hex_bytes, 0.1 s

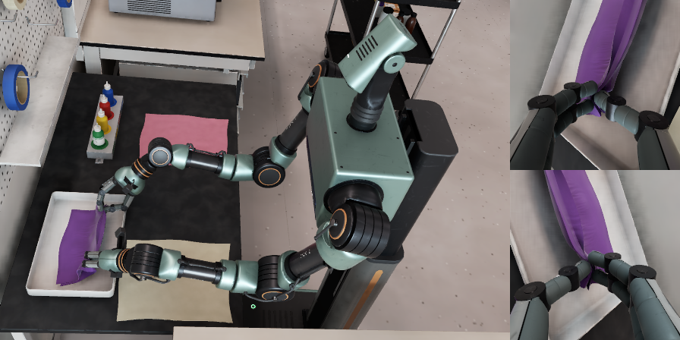R -277 1223 932, -65 66 -38, -75 -61 24, 0, tips 0 -13 144, 12 1 146, -12 3 145. L -269 1227 748, -67 65 35, 74 59 31, 0, tips 0 8 143, 12 -5 146, -12 -8 145. Base. Camera 1288, 10 73 67, 99 -14 0

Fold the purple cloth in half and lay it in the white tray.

800800800800800800D948007D480D80085480780084780D800800800800800800D8B80083F8088007B88068007D0806800800800
